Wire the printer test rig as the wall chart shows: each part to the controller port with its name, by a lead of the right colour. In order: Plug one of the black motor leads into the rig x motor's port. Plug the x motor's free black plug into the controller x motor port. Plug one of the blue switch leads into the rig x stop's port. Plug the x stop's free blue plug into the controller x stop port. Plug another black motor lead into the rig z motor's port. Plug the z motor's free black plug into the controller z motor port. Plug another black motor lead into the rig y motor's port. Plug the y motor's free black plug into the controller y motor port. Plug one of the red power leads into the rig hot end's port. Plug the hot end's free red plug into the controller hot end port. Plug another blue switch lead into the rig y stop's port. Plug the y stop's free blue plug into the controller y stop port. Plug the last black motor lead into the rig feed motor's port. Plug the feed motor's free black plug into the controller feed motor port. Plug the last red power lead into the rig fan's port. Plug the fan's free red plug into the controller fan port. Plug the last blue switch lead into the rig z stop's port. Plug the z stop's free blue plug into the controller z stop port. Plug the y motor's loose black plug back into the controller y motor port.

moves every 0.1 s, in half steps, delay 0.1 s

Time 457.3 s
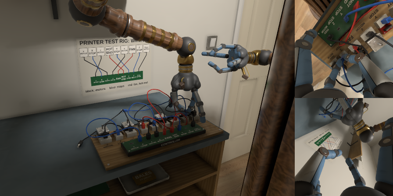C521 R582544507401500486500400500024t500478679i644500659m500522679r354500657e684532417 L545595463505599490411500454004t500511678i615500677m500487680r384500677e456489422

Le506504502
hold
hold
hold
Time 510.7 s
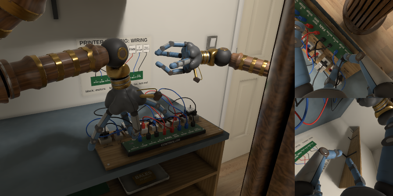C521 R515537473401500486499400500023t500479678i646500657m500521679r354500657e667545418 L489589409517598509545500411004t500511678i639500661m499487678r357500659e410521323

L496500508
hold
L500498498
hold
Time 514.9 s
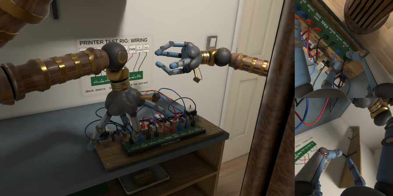C521 R515537472401500486500400500023t500479678i646500657m500521679r354500657e667545418 L490589412515599508545501411029t500522679i646500657m500473679r353500657e411523327

L512448504488500524500
L508450502488500526500e504484604
L504470500492500516500
L502490498
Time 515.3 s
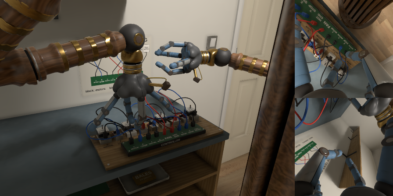C521 R515538473401500486500400500023t500479678i646500657m500521679r354500657e667545418 L491580413500600500545500411024t500522679i646500657m500478679r354500657e412520345

L500498496500500502500
hold
hold
Lt500501500i498500501m500499500r495500494
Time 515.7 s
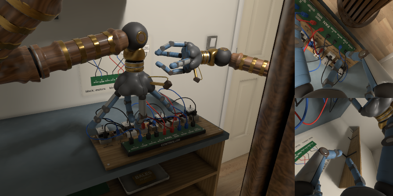C521 R515537472401500486500400500023t500479678i646500657m500521679r354500657e667545418 L491580412499600500545501411023t500522679i646500657m500478679r354500657e412520346

Li488500509r504500503
Li482500513r517500514
Li482500512
Li481500511
Li481500510r504500503
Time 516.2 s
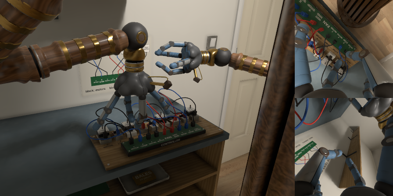C521 R515537473401500486500400500023t500479678i646500657m500521679r354500657e667545418 L491580412499600500545501411025t500523679i628500670m500478679r369500670e412520346

Li482500508
Li486500505
Li491500503r502500501
Li492500501r502500501
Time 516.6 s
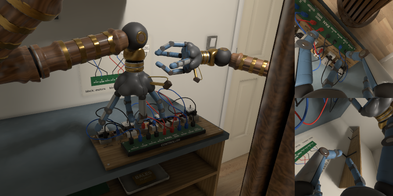C521 R515537473401500486500400500023t500479678i646500657m500521679r354500657e667545418 L491580412499600500545501411025t500523679i609500679m500478679r372500672e412520346

Li493500501r503500502
Li494500501r505500502
Li496500499r496500497
Li493500500r498500498
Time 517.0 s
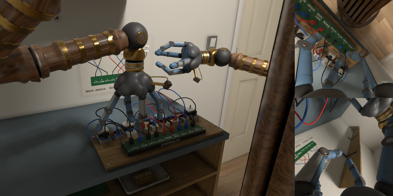C521 R515537473401500486500400500023t500479678i646500657m500521679r354500657e667545418 L491580412499600500545501411025t500523679i600500680m500478679r376500674e412520346

Li493500500r506500503
Li492500500r510500505
Li492500500r510500504
Li493500499r506500502
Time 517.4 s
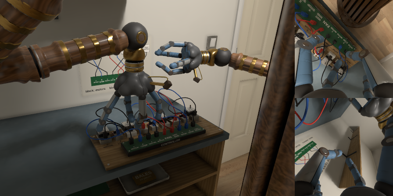C521 R515537473401500486500400500023t500479678i646500657m500521679r354500657e667545418 L491580412499600500545501411025t500523679i591500680m500478679r382500676e412520346

Li493500499r506500502
Lr507500502
Lr507500502
Lr506500501
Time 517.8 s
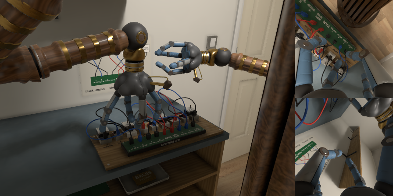C521 R515537473401500486500400500023t500479678i646500657m500521679r354500657e667545418 L491580412499600500545501411025t500523679i583500679m500478679r390500679e412520346

Lr506500501
Lr506500501
Lr507500501
L500496498r507500500
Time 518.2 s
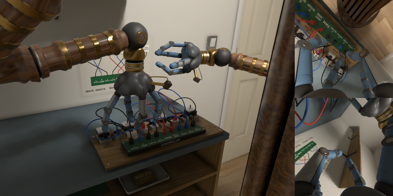C521 R515537473401500486500400500023t500479678i646500657m500521679r354500657e667545418 L491580412499600500545501411025t500523679i583500679m500478679r397500680e412520346

L502478500r506500500e488474520
L506452500r506500500e477450540
L510420502r507500500e483450548
L512402504r507500500e491460550
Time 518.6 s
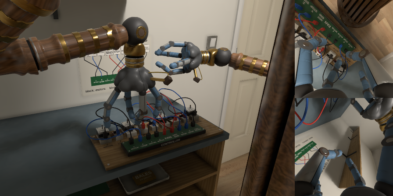C521 R515537473401500486500400500023t500479678i646500657m500521679r354500657e667545418 L491575413499600501545501411025t500523679i583500679m500478679r405500680e409515350

L512414504r507500499e489450550
L508440502r506500499e485440544
L504470500r506500499e488458524
hold
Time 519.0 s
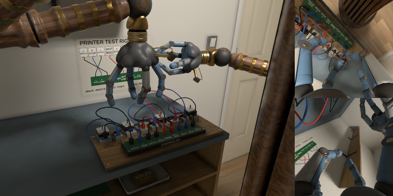C521 R515537473401500486500400500023t500479678i646500657m500521679r354500657e667545418 L493556414499600501545501411025t500523679i583500679m500478679r414500679e406502361

hold
R522498508t500496500m500503500 L518494504504514504500t500502500i529500497m500498500r472500497e501468538
R550498521t500491500m500509500 L538488515508532510500t500508500i556500485m500492500r445500485e507436580
R581498539t500486500m500514500 L562482527512550516500t500513500i555500480m500487500r445500480e532434615
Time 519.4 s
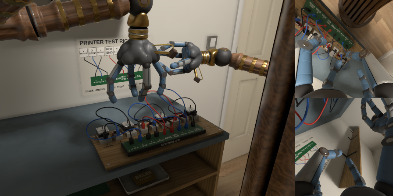C521 R518537474401501487499400500026t500477678i646500657m500523678r354500657e669544416 L496555415497600503538504408027t500524679i598500679m500477679r402500679e407495370

R605498552t500483500m500518500 L579480533516564520500t500516500i532500483m500483500r467500483e556444629
R617498556t500485500m500516500 L587478536520570522500t500515500i515500489m500484500r485500489e570446629
R619498556 L585476536520570522500i507500495e578444619
R617498556 L568480527516558516500e564434591
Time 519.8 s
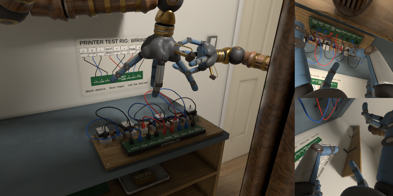C521 R538537484401500487499400500060t500459678i646500657m500539678r354500657e675541413 L510551423487598517496516401059t500540679i642500660m500461679r357500660e417485393

R611496554 L546486517512540510500e545426563
R587496542 L520492506506520504500e523450530
R559496529 L504496500502506500500
R528498515
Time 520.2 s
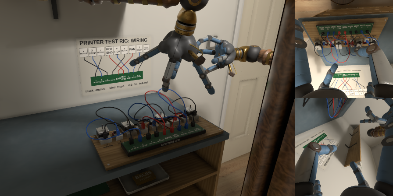C521 R562537496401500487500400500069t500455678i646500657m500544678r354500657e681536413 L522548428484594530462522410069t500545679i646500658m500456679r354500657e429472408

R506498502
L498500496500500500500
hold
hold
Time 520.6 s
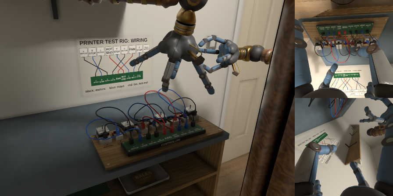C521 R566537498401500486500400500069t500455678i646500657m500544678r354500657e681536413 L521548428485594530462522410069t500545679i646500658m500456679r354500657e429472408

R500498498 L500498498
hold
hold
R496498496
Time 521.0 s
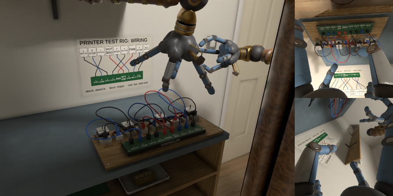C521 R566537499401500486500400500069t500455678i646500657m500544678r354500657e681536414 L521548428485594530462522410069t500545679i646500658m500456679r354500657e429472408

L496498496
R496498496
L498500496
hold
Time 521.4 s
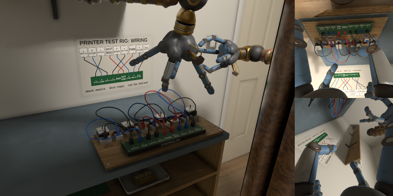C521 R566537498401500486500400500069t500455678i646500657m500544678r354500657e681536414 L521548428485594530462522410069t500545679i646500658m500456679r354500657e428472408

hold
hold
hold
hold
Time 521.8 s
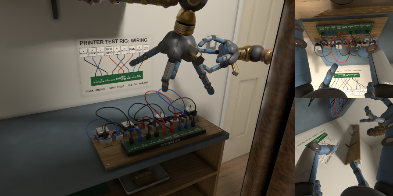C521 R566537498401500486500400500069t500455678i646500657m500544678r354500657e681536414 L521548428485594530462522410069t500545679i646500658m500456679r354500657e428472408

hold
hold
hold
hold
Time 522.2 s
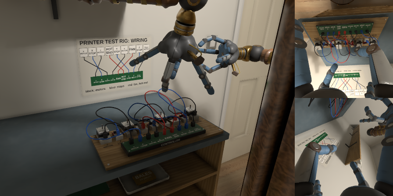C521 R566537498401500486500400500069t500455678i646500657m500544678r354500657e681536414 L521548428485594530462522410069t500545679i646500658m500456679r354500657e428472408

done
